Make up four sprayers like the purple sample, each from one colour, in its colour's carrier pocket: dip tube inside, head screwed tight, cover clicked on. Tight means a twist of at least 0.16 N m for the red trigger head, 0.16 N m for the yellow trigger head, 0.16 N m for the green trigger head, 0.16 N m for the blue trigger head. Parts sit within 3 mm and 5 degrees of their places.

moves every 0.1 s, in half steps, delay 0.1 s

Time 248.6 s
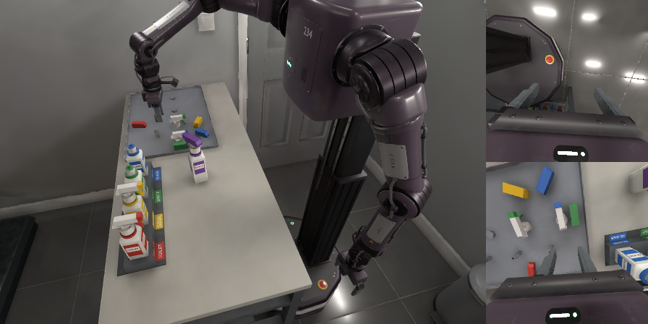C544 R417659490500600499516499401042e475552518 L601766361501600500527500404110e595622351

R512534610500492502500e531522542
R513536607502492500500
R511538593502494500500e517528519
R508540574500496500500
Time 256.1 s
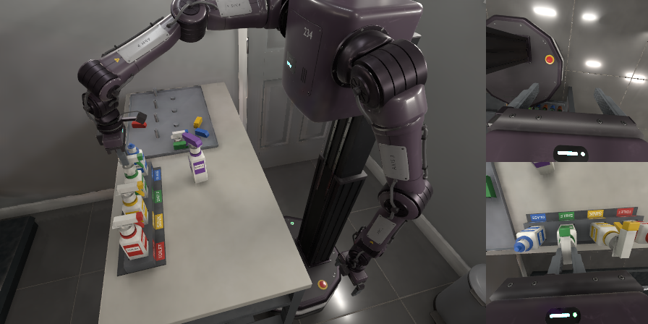C544 R408644405500600501527501404016e465553449 L601766361501600501527500404110e596622351

hold
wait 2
R503502504500520500500
R503502504500540500500
R503502504500558500500
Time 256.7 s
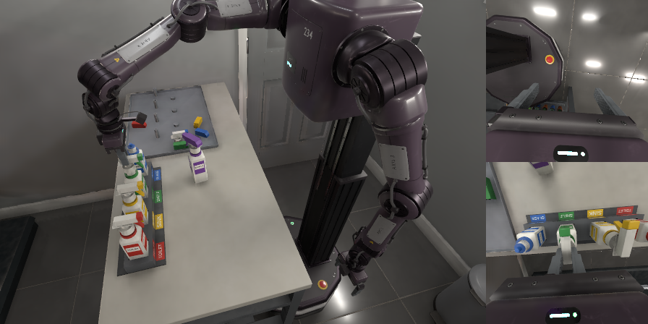C544 R408644405500600500516501401016e466554449 L601766361501600501527500404110e596622351

R503502504500566500536
R502502502500556502500
R504502501500538502500
R503502504500520500500
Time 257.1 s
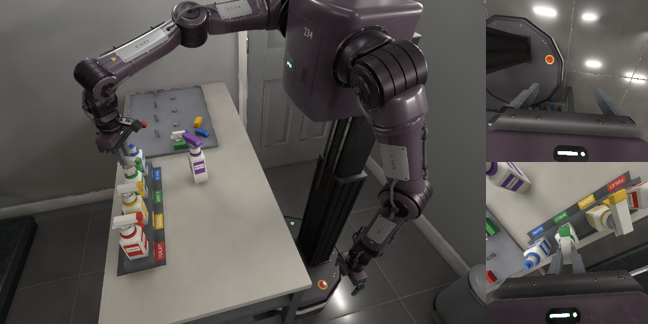C544 R408644405500600501474501403016e466557448 L601766361501600501527500404110e596622351

hold
hold
hold
hold
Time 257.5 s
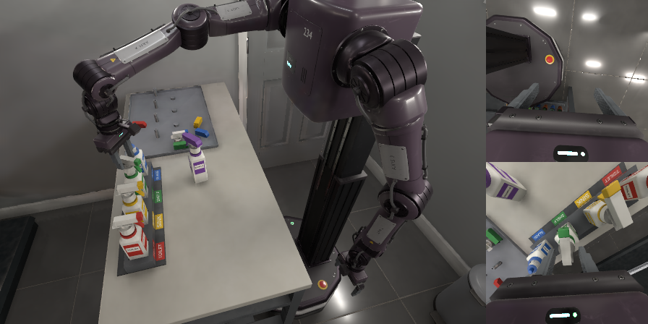C544 R408645405500600501469501405052e466558447 L601766361501600501527500404110e596622351

hold
hold
R503482504500476500500
R504468501500450500500
R505466503500422500500e496460511
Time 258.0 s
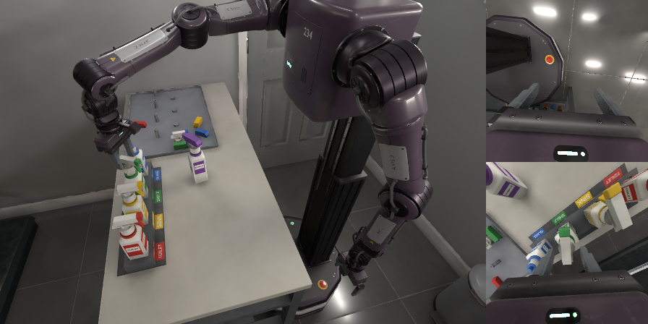C544 R407643405500600501477501403052e466556448 L601766361501600501527500404110e596622351

R505472503500400500500 Le498500500
R505484505500390500500
R503494504500388500500
R503500504502388498500e501496492
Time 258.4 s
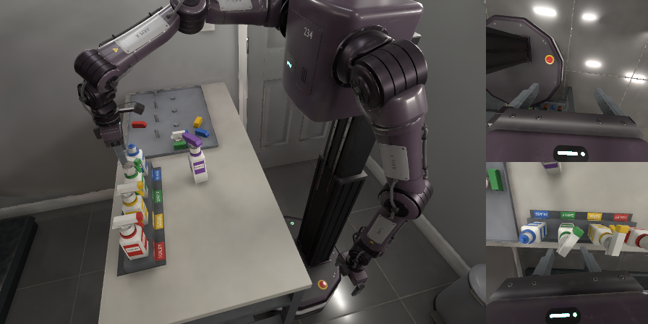C544 R408638405499600501555501417052e465546450 L601766361501600501527500404110e596622351

R502498502502390498500e502500489
R502500502500390500500e503502495
R503498504500388500500e498506500
R503498506500388500500e502504498
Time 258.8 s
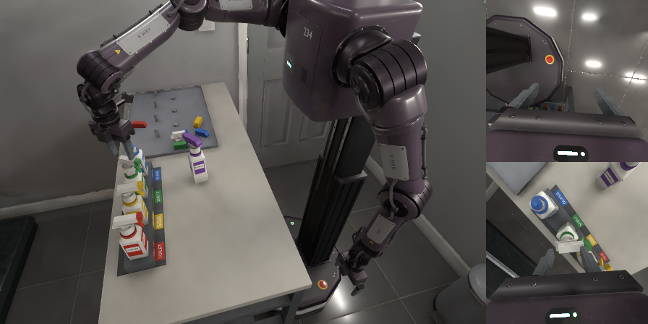C544 R408638405500600501597501477052e466546450 L601766361501600501527500404110e596622351

R503500504500388500500e500504498
R503500504500388500500e501508496
R503498504500390500500
R502498502500390500500e501502496
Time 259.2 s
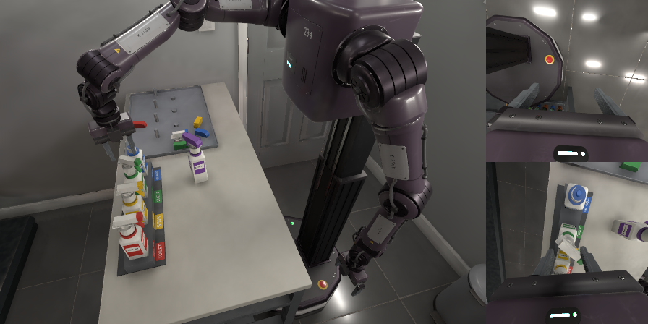C544 R408638405499600500580500559052e465546450 L601766361501600501527500404110e595622351

R502498502502388500500e501510492
R505500503502388500500e501508494
R503498504500388500500
R501498504500388498500e499502496
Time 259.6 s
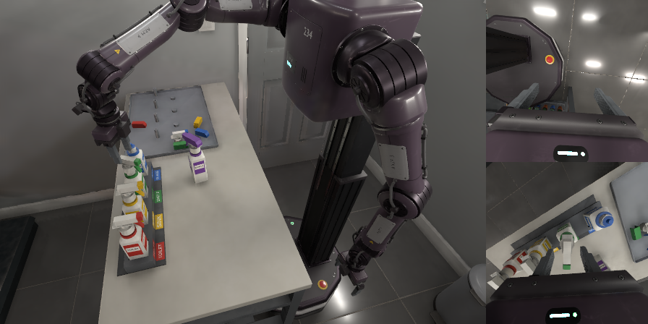C544 R408638405499600501508499600052e466546450 L601766361501600501527500404110e595622351

R503498504500388500500e503510495
R502500502500390500500e501506496 Le502500498
R502498502500390500500e503502493
R503498504500388500500e503502495
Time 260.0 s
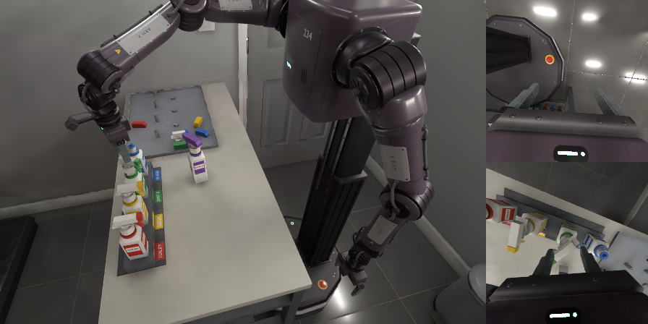C544 R408638405499600501422499563052e466546450 L601766361501600501527500404110e596622351

R503500506500388500500e501504496 Le500500498
R503498504500390500500e500504498
R503498504500390500500e501506496
R505504503502398498500
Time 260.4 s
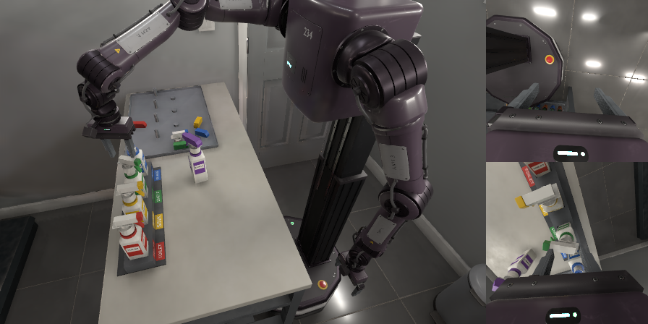C544 R408638405499600500400499492052e465546450 L601766361501600501527500404110e596622351

R503510504502408500500
R502518502500424500500
R503526504500442500460
R503524504500462500460
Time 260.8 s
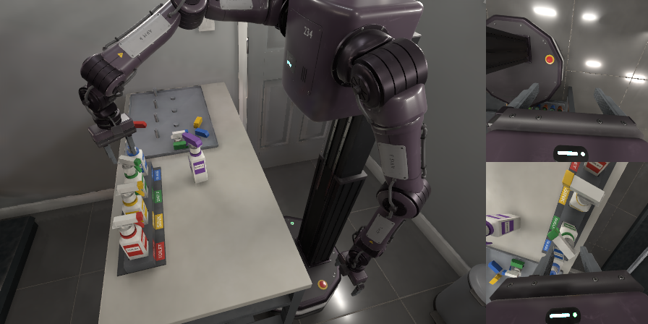C544 R408641405499600501433500426052e466545449 L601766361501600501527500404110e595622352

R502514502500480500460
R502506502500492500460
R502500502498498500468
R503498504
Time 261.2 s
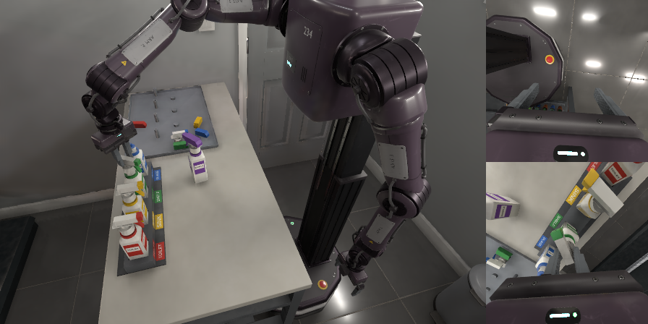C544 R408644405499600501444501417019e466546448 L601766361501600501527500404110e595622352

hold
hold
hold
hold
